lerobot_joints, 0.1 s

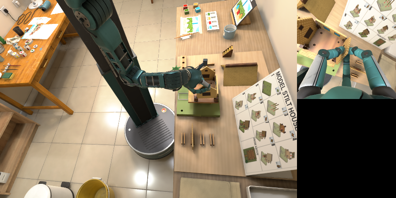R joints -30 1 117 55 -100 71, 339 305 240, 30 52 -80, 83 -55 -5, 3, tips 0 -13 153, 7 4 150, -7 4 150. Torso joints 834. Base. Camera 715 -32 975, -55 8 -83, 45 87 -20
{"j1.pos": -30.5, "j2.pos": 1.2, "j3.pos": 117.2, "j4.pos": 54.6, "j5.pos": -100.3, "j6.pos": 70.7, "grip.pos": 2, "thumb_x.pos": 0.0, "thumb_y.pos": -13.4, "thumb_z.pos": 152.8, "index_x.pos": 6.6, "index_y.pos": 3.8, "index_z.pos": 150.4, "middle_x.pos": -6.8, "middle_y.pos": 3.9, "middle_z.pos": 149.7, "t1.pos": 834.5, "forward.pos": 0.0, "left.pos": 0.0, "turn_left.pos": 0.0}

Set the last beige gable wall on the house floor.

{"j1.pos": -30.7, "j2.pos": 2.1, "j3.pos": 116.5, "j4.pos": 54.3, "j5.pos": -101.2, "j6.pos": 72.0, "grip.pos": 0, "thumb_x.pos": 0.0, "thumb_y.pos": 0.8, "thumb_z.pos": 145.5, "index_x.pos": -5.2, "index_y.pos": -3.1, "index_z.pos": 142.5, "middle_x.pos": 4.0, "middle_y.pos": -1.9, "middle_z.pos": 142.7, "t1.pos": 834.5, "forward.pos": 0.0, "left.pos": 0.0, "turn_left.pos": 0.0}
